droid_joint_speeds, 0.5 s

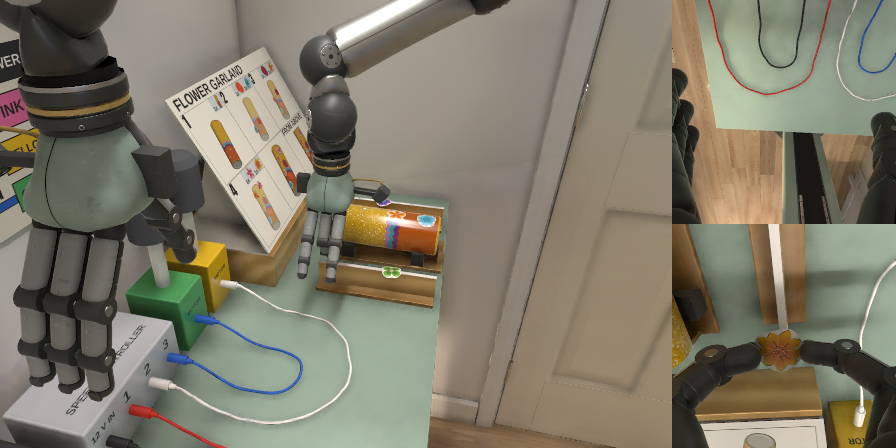R joints 52 43 -79 83 -69 -25 32, 492 -272 88, 0 -1 -100, -1 100 -1, 25, tips 0 -25 129, 23 98 133, 0 18 131, -23 99 133. L joints 101 30 -114 98 -70 7 -113, 537 159 307, 0 0 -100, 0 -100 0, 126, tips 0 76 145, 23 -74 147, 0 -74 147, -23 -74 147. Torso joints 945. Base. Camera 310 404 556, 21 -83 -52, -97 -25 0

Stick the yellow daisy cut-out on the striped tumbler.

[0.05, 0.41, 0.05, 0.27, -0.08, 0.10, -0.09, 0.83, 0.000, 0.000, 0.000, 0.000, 0.002, 0.000, 0.000, 0.000, 0.000, 0.000, -0.002, 0.000, 0.00, 0.00, 0.00, 0.00, 0.00, 0.00, 0.00, 0.00, 0.000, 0.000, 0.000, 0.000, 0.000, 0.000, 0.000, 0.000, 0.000, 0.000, 0.000, 0.000, -0.001, 0.000, 0.000, 0.000]
